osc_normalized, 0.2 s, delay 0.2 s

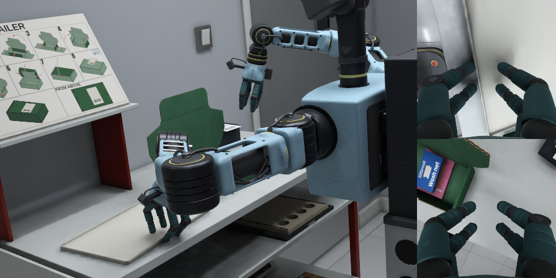R 525 -220 1052, 24 11 -97, 43 -90 0, 28, tips 19 -22 131, 19 22 131, -19 22 131, -19 -23 131. L 398 315 871, 27 0 -96, 96 0 27, 29, tips 19 23 132, 19 -23 131, -19 -22 131, -19 22 131. Base. Camera -554 1180 1412, 65 -72 -25, -76 -65 -11

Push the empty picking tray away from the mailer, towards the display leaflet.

[0.002, 0.000, -0.001, 0.000, 0.000, 0.000, 0.48, 0.000, 0.000, 0.000, 0.000, 0.000, 0.000, 0.000, 0.000, 0.000, 0.000, 0.000, 0.000, 0.250, 0.001, 0.003, -0.004, -0.093, 0.001, 0.49, 0.000, 0.000, 0.000, 0.000, 0.000, 0.000, 0.000, 0.000, 0.000, 0.000, 0.000, 0.000, 0.000, 0.000, 0.000]
